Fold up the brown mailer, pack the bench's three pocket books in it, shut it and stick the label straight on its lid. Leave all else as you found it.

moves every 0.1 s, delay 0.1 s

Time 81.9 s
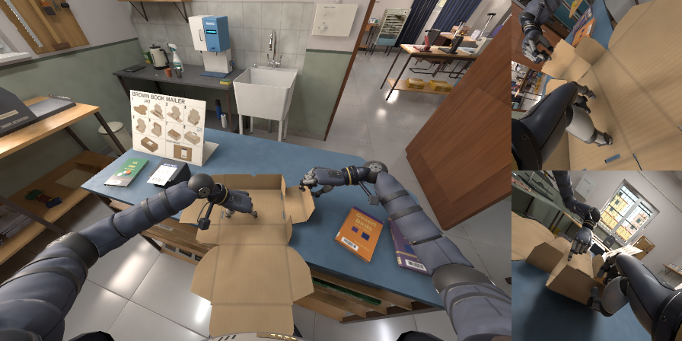C546 R543626347448585506415448508010t518528607i517565608m506543574r490540566l479539559e607609271 L485644334500599515400500501058t515503624i515404625m506456574r491459566l479461559e394603288 E500546

L500501502500500500500
hold
Rt499501500 Lt502491500
Lt500498500i500501500
Rt499501499 Lt499500500i499500500
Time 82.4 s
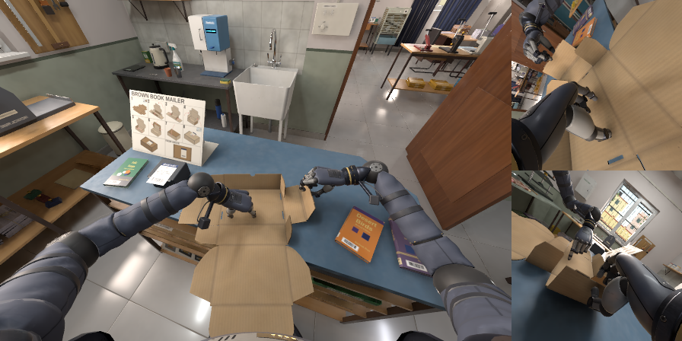C546 R543626347448585505415448508010t518528607i517565608m506543574r490540566l479539559e607608270 L485644334500599515400500501045t517493626i517410627m506456574r491459566l479461559e394602288 E500546

Lt499503499i499498499
R490494501499500497500 L499510500499500500500t499504499i499497499
R475485501499500494500 L498518500498500500500t499506499i499496499
R466481501500500495500t501501500 L496521499t499506500i500496500
R463483502 Lt500506500i501494500
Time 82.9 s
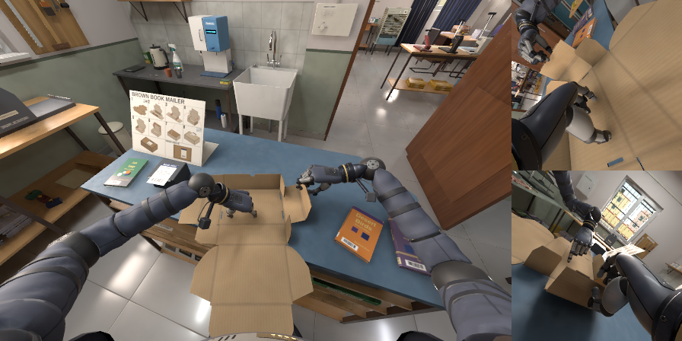C546 R538623347452587505413452509010t517529606i517565608m506543574r490540566l479539559e606608274 L485644335501599515400500501048t516496625i515410626m506456574r491459566l479461559e394603289 E500546

R478480504499500499500 L495521501498501500500t500507499i501493499
R500473504 Lt501509499i502492499
R519469503 Lt501510499i501494499
R528470503 Lt501510499
R522480503t500499500 Lt502511499
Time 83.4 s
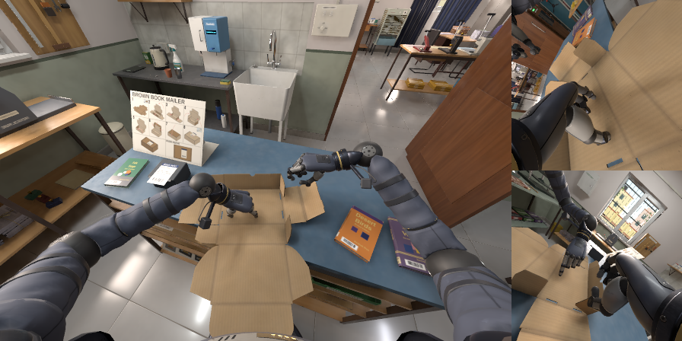C546 R532609347454589505412454509009t517530606i517565608m506543574r490540566l479539559e606604279 L486644335500599515400500501052t514497624i515403626m506456574r491459566l479461559e395603289 E500546

R509493504 Lt502512499i501499499
hold
hold
Lt502512499i501499500
Lt503512498
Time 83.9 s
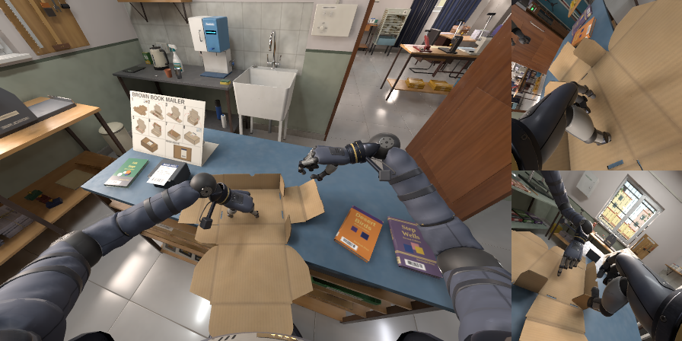C546 R538604347454588505412453509010t517529606i517565608m506543574r490540566l479539559e608601279 L486644335499599515400499501054t514498625i515403625m506456574r491459566l479461559e395603290 E500546

Lt503513498i501500501
R496502505 Lt503512498
Lt504506499i501503501
Lt504505499i501504501
Lt504500500i501506501
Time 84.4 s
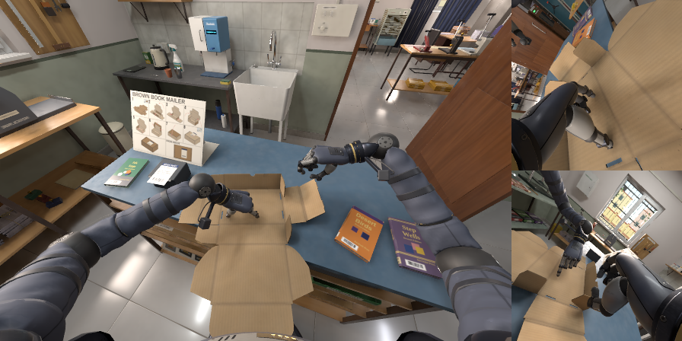C546 R538604348454589505412454509010t517529606i517565608m506543574r490540566l479539559e608601279 L486645335502599515400501502067t514510623i515400625m506456574r491459566l479461559e395603289 E500546

Lt505498500i501506501
R498502503t500497500i500502500 L495516501t505496500i501507501
R493502499501499494500t499490501i499511500 L494497501t505494501i501508502
R487502494503498486500t498485506i498519508 L494471502498499501500t505493501i501509502
R483501491505498481500t498484513i498524517 L495451506499498499500t501494501
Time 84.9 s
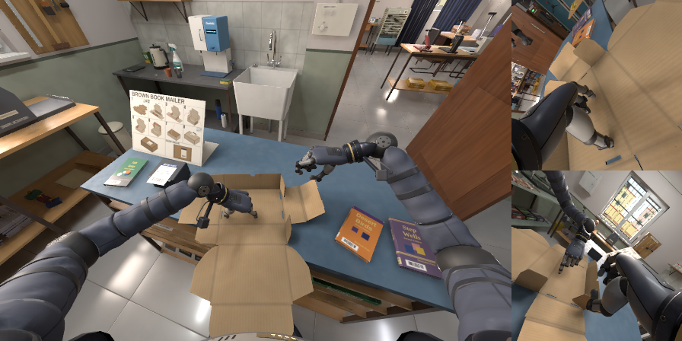C546 R536605346459591505409459507020t517522607i517572609m506543574r490540566l479539559e608601279 L484643334500599513400500502061t518507623i516405626m506456574r491459566l479461559e394602288 E500546

R483501487505498480500t500479516i499516515 L495447509500498498500t498497501i500498500
R483501487505497480500 L491462525498497495500t497499500i499496499
R483502489504497481500i500503501 L487479544496495492500t498499500
R478505491503498485500t499497501i500503500 L484491557495494489500
R473507492502499490500 L483495561496494488500
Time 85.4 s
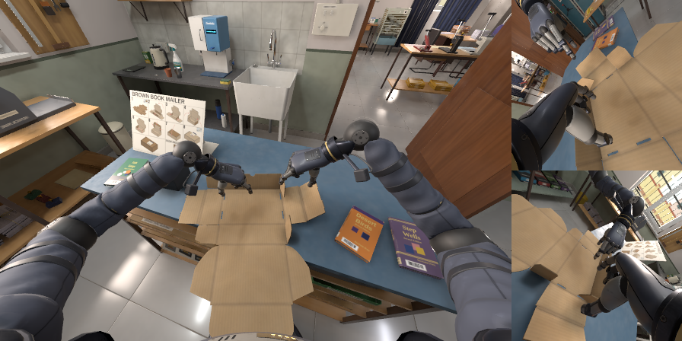C546 R527606340496599512400496501055t516498625i515595625m506543574r490540566l479539559e605594289 L479623351511599509401512494057t516502624i515404625m506456574r491459566l479461559e395595295 E500546

R468509492502499495500 L482496560496494489500
R466511492 L482497557496494490500
R467520492500500500500 L478502549498496492500
R471531493 L473509539499497495500
R476539493 L477510525
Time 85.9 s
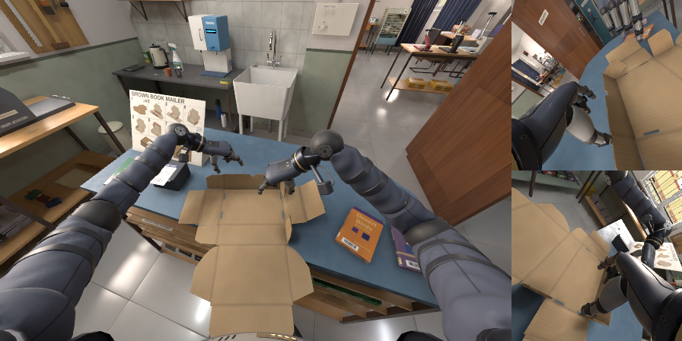C546 R510616336501599514400501500056t515498625i515596625m506543574r490540566l479539559e595599294 L468623379527596504405527484057t515502624i515404625m506456574r491459566l479461559e406592303 E500546

R482542494 L487506511
R490541496 L496503503
R497540498
R499536499 L500501500
R500532500 L500502500
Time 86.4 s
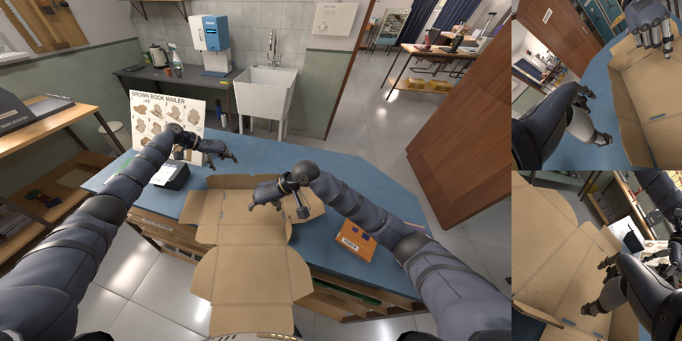C546 R505636335501599514400501500056t515498625i515596625m506543574r490540566l479539559e592607289 L465625382527596504405528484057t515502624i515404625m506456574r491459566l479461559e407591305 E500546

R500525500
R500518499 L500502499
R500513499
R501514500 L500501500
R501516500
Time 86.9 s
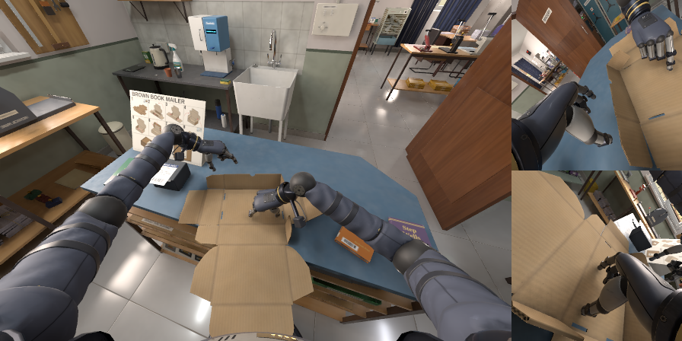C546 R505645335500599515400500500057t515496624i514595625m506543574r490540566l479539559e592610286 L465625382527596504405527484057t515502624i515404625m506456574r491459566l479461559e407592305 E500546

Ri501502500
Rt501503500
Rt502503500i502503500
Rt502504500
Ri502504500
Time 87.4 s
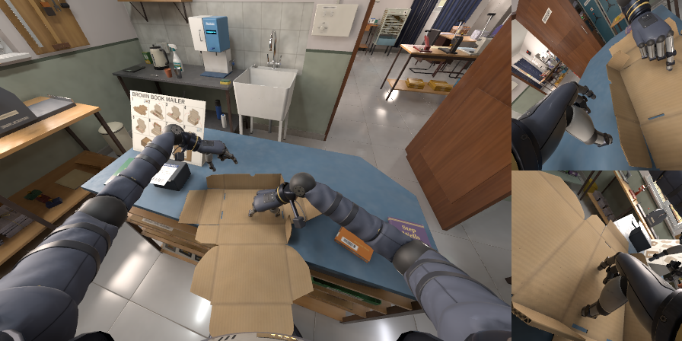C546 R505645335499599515400499500058t514496624i514594626m506543574r490540566l479539559e592611286 L465625383527596505405527484057t515502624i515404625m506456574r491459566l479461559e407592306 E500546

Rt502504501 L499502503
Rt502504501i502504499 L499503505
Rt502504501 L499503505
Rt503505501i503504499
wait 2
Rt502506502i502504500 L499519502
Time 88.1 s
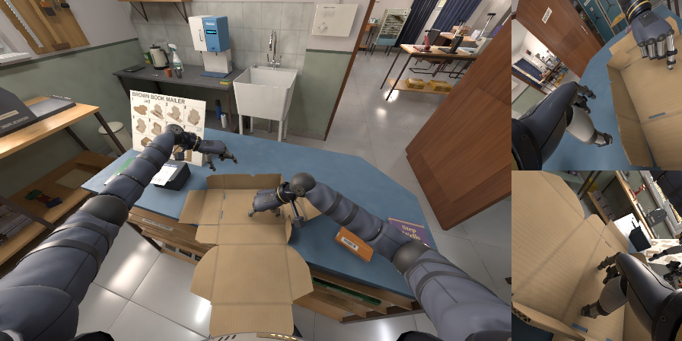C546 R505645335500599515400500500058t515496624i515595625m506543574r490540566l479539559e592610286 L465626383527596505405527484057t515502624i515404625m506456574r491459566l479461559e408591306 E500546

L498534500500499499500
L496527493499497499500
Ri502505499 L493509487500495499500e478510482
Rt501503501i501502500 L492497482500492500500
Rt500506501i500495501m500500499r500500499l500500499 L495493480500488499500
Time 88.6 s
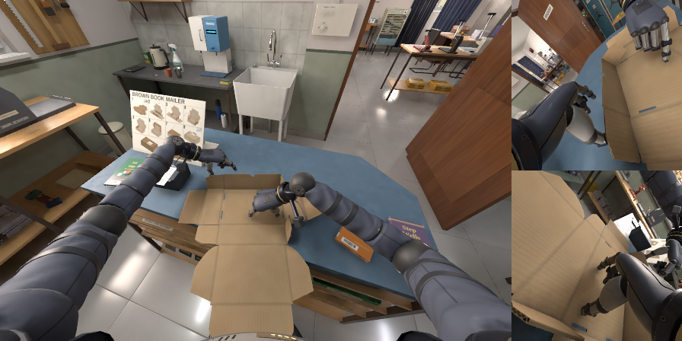C546 R505645335500599515400500500057t515497625i515595626m506543574r490540566l479539559e591610286 L463634380528596506406528480057t515502624i515404625m506456574r491459566l479461559e404597301 E500546

Rt500510501i500490501m500500497r500500497l500500497 L501491481500481498500
Rt501514501i501488501l501500497 L507491482500476498500t500501500
Rt501516501i501487501m500500497r500500497 L514492486501473498500
Rt502515502i502489501m500500497r500500497l501501498 L520493491501473497500
Rt502513502i502491501m500500497l501501498 L525495499502473497500t502499501
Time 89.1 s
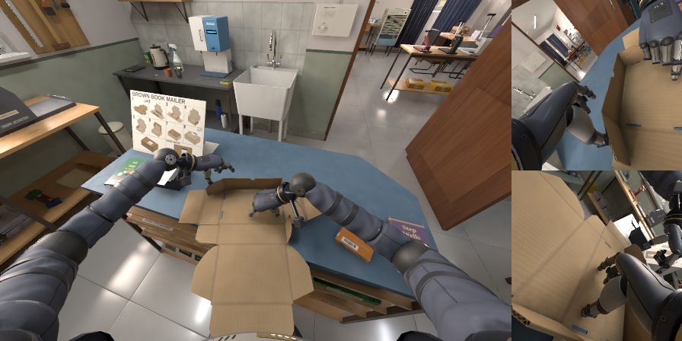C546 R505645335499599515400499500058t514495624i514593626m506543571r490540563l479539557e592611286 L465629370525595517420530448058t513503624i515404625m506456574r491459566l479461559e389599286 E500546

Rt502511502i502493501m500500497r500500497l500500498 L527497506503473497500
Rt502510501i502495501m500500497l500500498 L527500514504475496500t503497501
Rt502509501m500500497r500501497l500500498 L525503521505477496500
Rm500501498l500501499 L519506523504480497500t503497501
Rt501508502i501496501 L513508523503484498500
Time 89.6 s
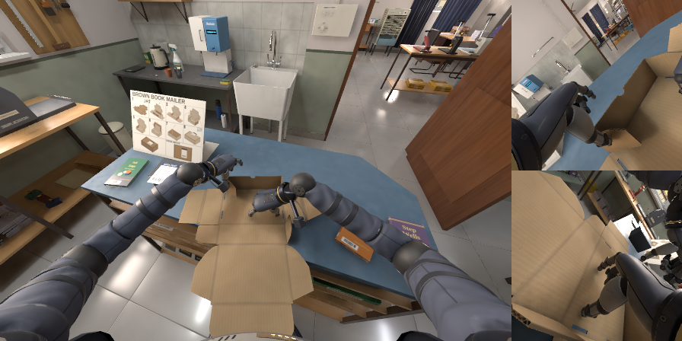C546 R504645335499599515400499500058t514495624i514593626m506543566r490540559l479540553e592611286 L478627373520592534454539421059t514504624i515404625m506456574r491459566l479461559e400611284 E500546

Rt501506501i501498500m500501501r499501500 L507510522502487500500t502497500
Rt501505501m500500502r500501502l500500501 L503508517500491501500t502497500
Rt502508501i502496501m500500502 L498499501499501501500
Rr500500501 L494490486497509501500t501498500
Rt501506501i501498501 L491489483493511503500t500499500
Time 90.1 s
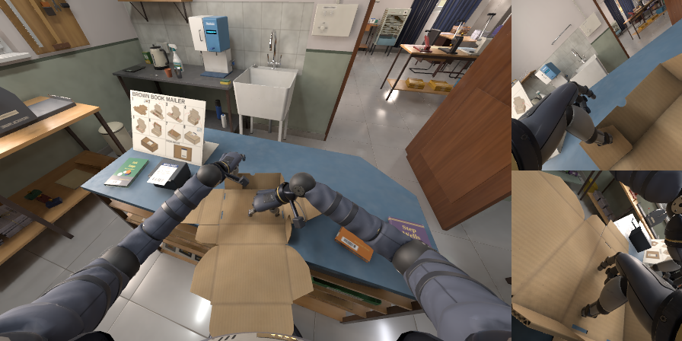C546 R504645335499599515400499500058t514496624i514594625m506544566r490542559l478540554e591611286 L481629380515591539468542415056t517501625i515404625m506456574r491459566l479461559e411617285 E500546

Rt501505501m500500501r500500501l501500501 L491493487488509505500t499500500
Ri501499500m500499502l501500502 L492501495481506509500t498501500
Rt502506501i502498500 L491508501475502512500
Rm500500501 L491510504473501513500t499501500
L491510504473500514500
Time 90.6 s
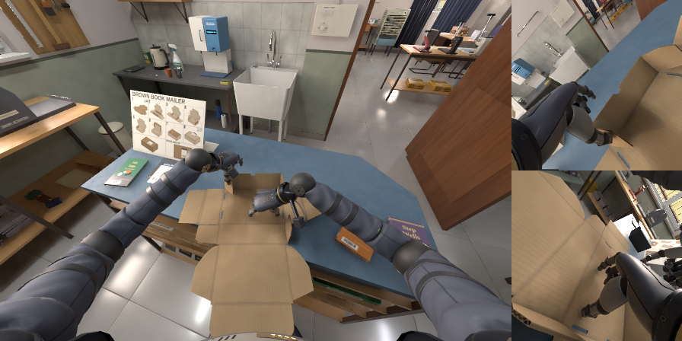C546 R505645335499599515400499500058t513495624i514594625m506543568r490542561l479540555e592611286 L476627373507599512454514412057t515502625i515404625m506456574r491459566l479461559e405606294 E500546

Rt501505501i501499501m500500501r500499501 L492510504474500514500
Ri501500501l500499501 L492509502475501513500
Rt501504501m500500502r500499502 L493503495480505511500
Rl500499501 L494497487487509508500
Rt501506501i501498500l500500501 L494495482495515504500
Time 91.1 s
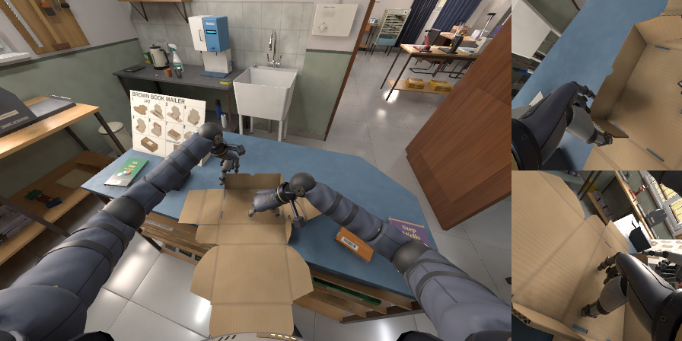C546 R504645335499599515400499500058t514496624i514594626m506543570r490541562l479540556e591611286 L470630370482593468454463419057t515502625i515404625m506456574r491459566l479461559e417595308 E500546

Rt501509501i501495501m500500499r500501499l500500499 L494496482500518500500
Rt501510501i501494501m500500497r500501498l500501498 L496499489501513499500
Rt501509501i501496501r500500497
Rt502507501i502497500m500500498r499500498l500501498 Li501502501
Ri502498500l500500499 Li501503501
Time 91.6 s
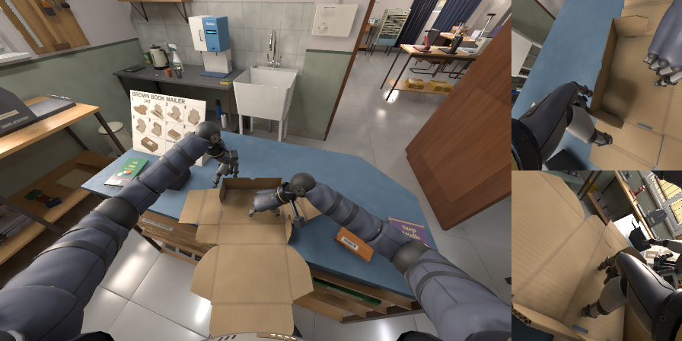C546 R505645335499599515400499500058t513496624i513594626m506544568r491541561l478540555e592611286 L468628363473592471439460432058t515502625i515402625m506456574r491459566l479461559e413595307 E500546

Rt502505501i502499500m500500501r500500501l501500500 L499500504t500496500
Rm500500502r500500502l501499502 L495494510t500492497i500501500
Rt501504501i501500501r500500502 L490486515t500489491
Rm500500502r500500502l500500502 L485477512500501498500t500488484
Rm500500502r500500502 L482474504502503495500t501491486
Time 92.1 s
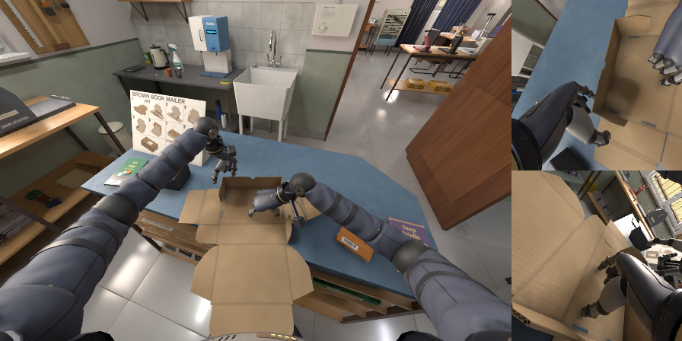C546 R504645335499599515400499500058t514495624i514594625m506544569r490541562l479540556e592611286 L466624365473592470439460432048t515493621i515404625m506456574r491459566l479461559e413592308 E500546

Ri501501500m500500502l500500501 L482480494505506490500t501489491
Rt501505501i501499500 L486491487507510485500t501489496
Rt501507501i501498500m500500499r500500499 L490499483508513482500t501489498
Rt501506501l501500499 L492502482509514481500t500498499i500507501
Rt501505501i501499501 L492503482509513480500t501495498i501520501m500500498r500500498l500499498
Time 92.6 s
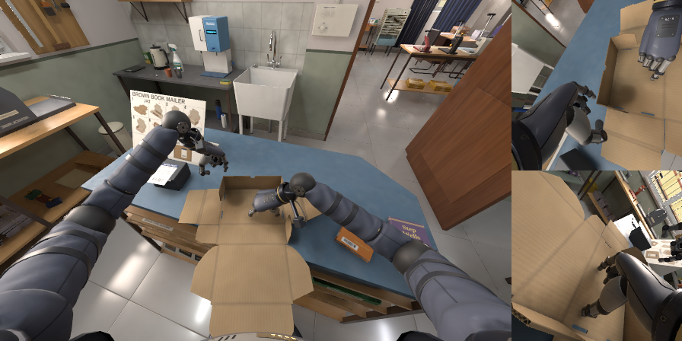C546 R505645335499599515400499500058t514495624i514594625m506544571r490541563l478540557e592611286 L459616361490598483423481439031t517476606i515404625m506456574r491459566l479461559e400595299 E500546

Ri501500501 L492504482509513479500t500499500i500506497m500500501r499500500l500500501
L491505482509514479500i500507484m500500501l500500501
Ri502499500m500500501r500500501l500500501 L491505482509514480500i500504482
Rt502509501i502495500m500500499r500500499l500500499 L492505483509514480500i501507487
Rt502512502i502493501m500500497r500500497l500500498 L492505483509514480500i501509495
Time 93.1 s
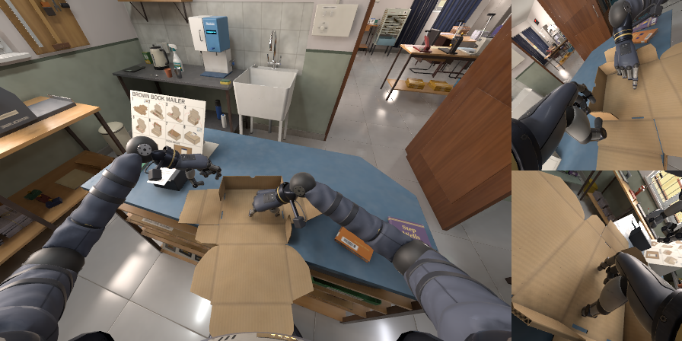C546 R505645335499599515400499500058t514496624i514594626m506544570r490541563l479540557e592611286 L456617351525597499411523461020t517473606i516421612m506456574r490459566l479461560e388604280 E500546

Rt502510501i502495501 L492505483509513480500t500501500i501510499
Rt501508501i501496501m500500497r500501498l500501498 L492507483509513481500t500499499i500504498m500500499l500500499
Rt501507501i501498501m500500499 L491515480507511484500t501489496i502509496m500500497r500500497l500500497
Rt501506501m500500501r500500501l500500501 L490524476505508489500t500499501i500504501m499500500r501500500l501500500
Rt501505501i501499500m500500502 L488533471502504494500t500501501m500500501
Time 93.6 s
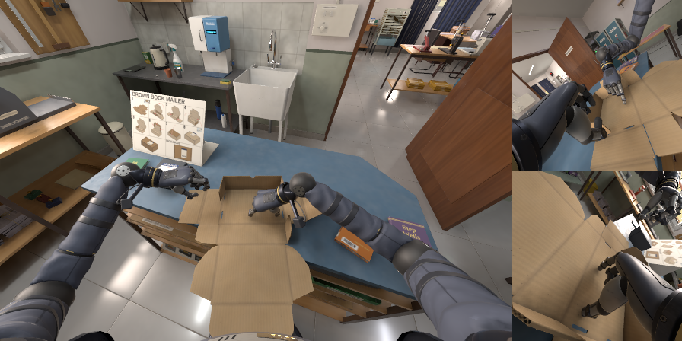C546 R504645335499599515400499500058t514495624i514594626m506544567r490541559l478541554e592611286 L452619340557582505419557489011t517471605i517433606m506456573r490459565l478461559e388613264 E500546

Ri501500500m500500503r500500502l501499502 L487539468500502498500t500500501i500503500m500500501r500500501l500500501
Ri501499500 L487541466t501489496i502511495m500500497r500500497l500500498
Rr500500501 L488539468t500501500i500499500m500500501r500500501l500500501
Ri502500500m500500501r500500501l500500501 L492525481r500500501l500500501
Rt502504501m500500501r500500502 L497510495
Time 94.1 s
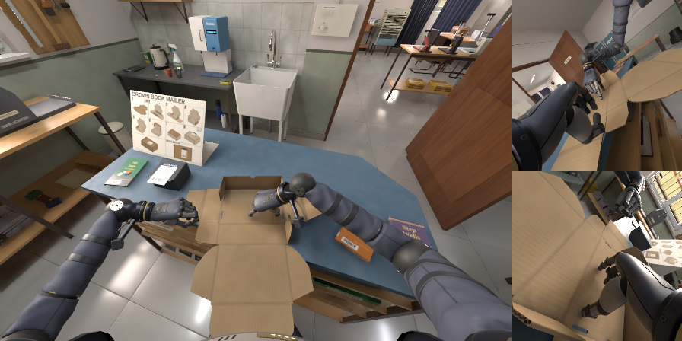C546 R505645335499599515400499500058t513495624i513594625m506544570r490541562l479539556e592611286 L446638322562578505422562493000t518464604i519441605m506457572r490460564l479461558e387617244 E500546

Rm500500501l500500501 L500502503
Ri501501501m500500501l500500501 Lt500501501
Rm500500501r500499501
Ri501501500m500500501
Rt501505501i501499500 L500505502500500499500
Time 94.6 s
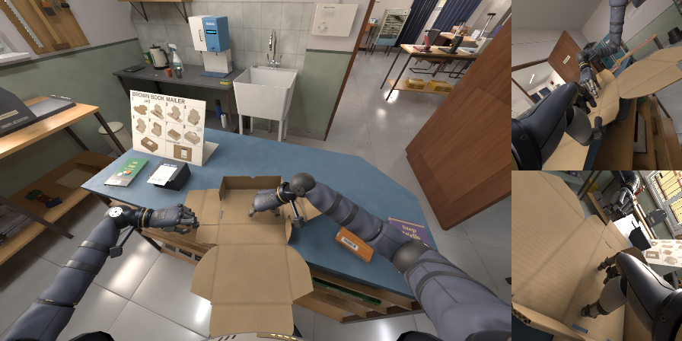C546 R504645335499599515400499500058t514496624i514594626m506544572r490541564l479539558e592611286 L445640320562579505422562493011t517471607i518435607m506457575r490459566l478461560e387617243 E500546

Rt501509501i501495500m500500499r500500499l500500499 L500511503500500497500
Rt501508501i501496501m500500497r500500497l500500498 L500516503500500496500
Rt502507501i502498501 L500517503500500496500
Rt502506501i502499501r499501498 L500517502500500495500
Rt502505501r499501500 L500517502500500495500
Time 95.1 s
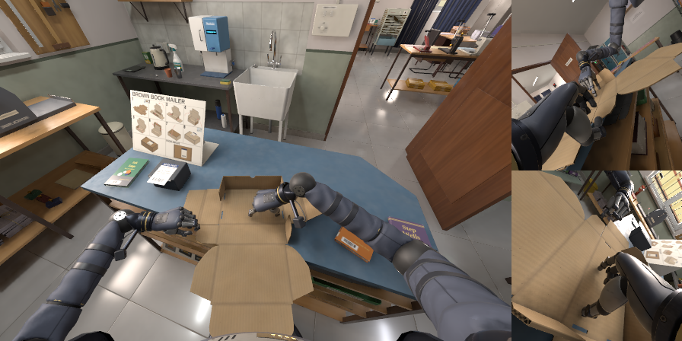C546 R504645335499599515400499500058t513496624i514594625m506544569r491540562l478539556e592611286 L445645320566575505425566494011t517471607i518435607m506457575r490459566l478461560e390620243 E500546

Rt501504501i501500500m500500501r500500501l501500501 L504513503500500497500
Rm500500502r500500502 L510506503
L515502502
Ri501501500m500500502l500500501 L517501502e503502500
Rt501504501r500500501l500500501 L513497502
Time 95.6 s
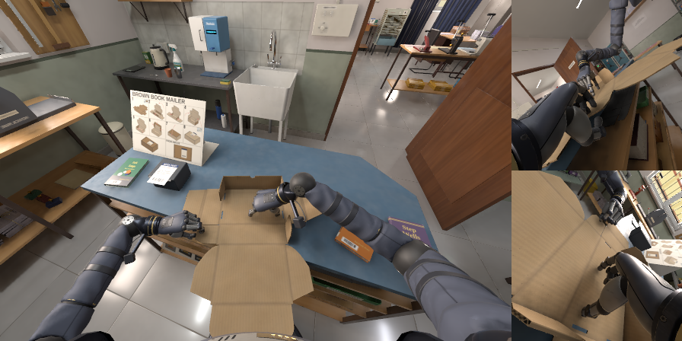C546 R505645335499599515400499500058t513495624i514594625m506544571r490541563l479539557e592611286 L449650320569572505428569494011t517471607i518435607m506457575r490459566l478461560e394623243 E500546

Rl500500501 L507489502500500502500
Rm500500501r500500501 L504481503499500507500
L506476503498500512500
L513473504498500516500
L521472505498500518500t500499499
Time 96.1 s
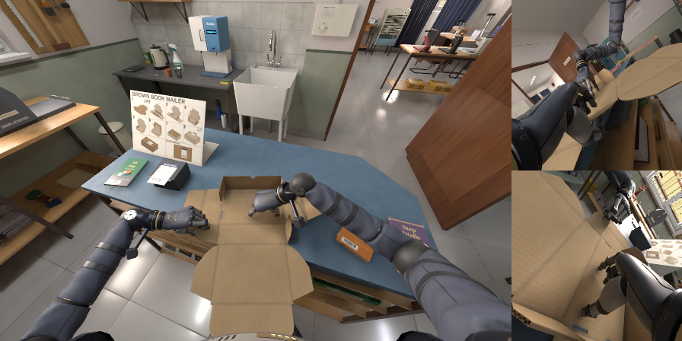C546 R505645335499599515400499500058t513495624i514594625m506543573r490541564l479539558e592611286 L454643320562579505422562494011t517472607i518435607m506457575r490459566l478461560e390620244 E500546

Rt502503500l500500501 L530476505498500519500
L537485505498500519500
L540496505499499513500
L538507504
L532517502500500498500
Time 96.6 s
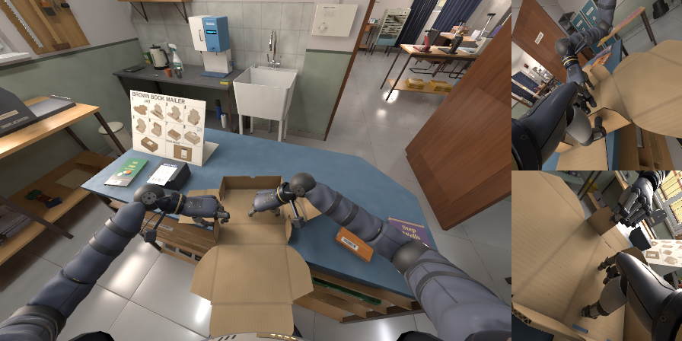C546 R504645335499599515400499500058t514496624i514594625m506543573r490541564l478539559e592611286 L469633321533594502406533492011t517471606i518435607m506457575r490459566l478461560e388616259 E500546

L524524502500500496500
L517526502500500497500
L511524502500500497500
L505518502t501500500
L501509502
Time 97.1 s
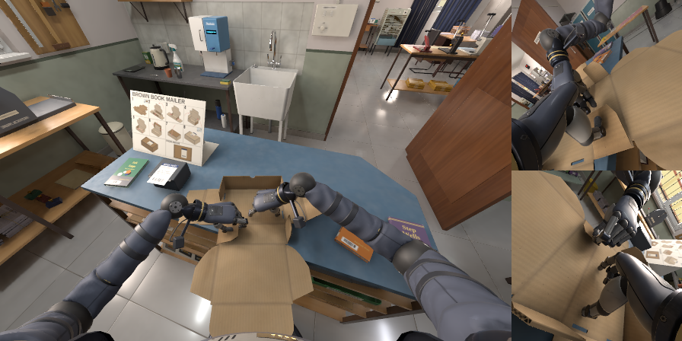C546 R505645335499599515400499500058t514496624i514594625m506543573r490541564l478539559e592611286 L482644321537593503407537492010t517471606i518435607m506457575r490459566l478461560e397622258 E500546

hold
Lt501501501
hold
L494493502499500503500
L482470502498500511500
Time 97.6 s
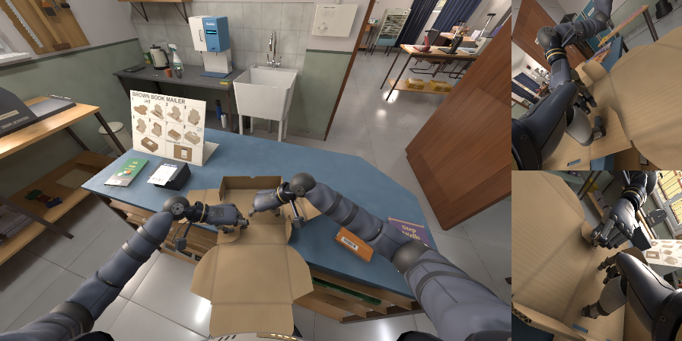C546 R505645335499599515400499500058t513496624i514594625m506543573r490541564l478539559e592611286 L482645321537593503407537492010t517470606i518435607m506457575r490459566l478461560e397622258 E500546

L470455505498500513500t500501501
L461458507499500509500
L454470514499500505500t499500500
L449484523
L447496530
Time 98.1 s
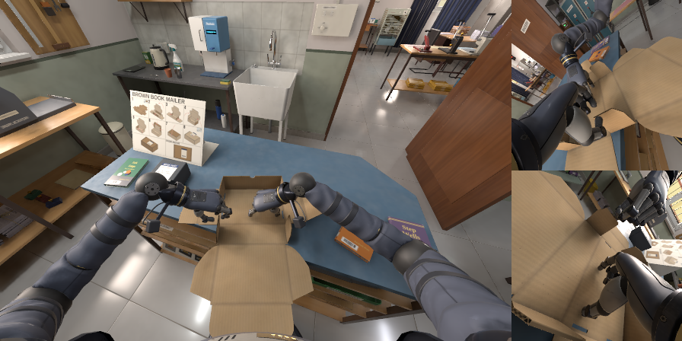C546 R505645335499599515400499500058t514496624i514594625m506543573r490541564l478539559e592611286 L462626325521598502403521492011t518471607i518435607m506457575r490459566l478461560e384609266 E500546

L447503533
L450512534
L455524533
L460534533500500500500
L463541532
